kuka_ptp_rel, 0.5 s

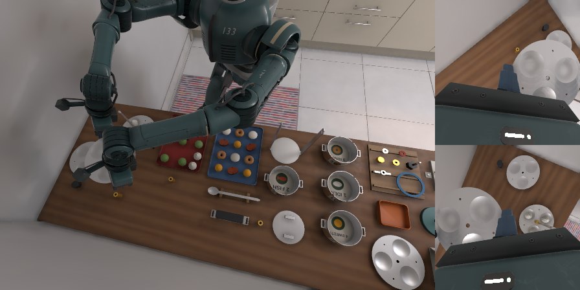R joints 111 2 -106 54 -92 82 73, 647 -48 257, 45 -19 -87, -37 -93 1, 0. L joints 106 16 -100 47 -82 67 11, 708 124 257, 47 -16 -87, -35 -94 -1, 0. Torso joints 343. Base. Camera 568 455 833, -24 -29 -93, -67 74 -6

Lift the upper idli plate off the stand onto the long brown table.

R: PTP_REL {A1 -10.78, A2 -7.18, A3 -2.32, A4 -12.23, A5 -3.18, A6 -8.93, A7 -5.67}
L: PTP_REL {A1 -8.04, A2 1.93, A3 -2.51, A4 -0.59, A5 -3.76, A6 -8.44, A7 2.70}
L: GRIP(0.4)
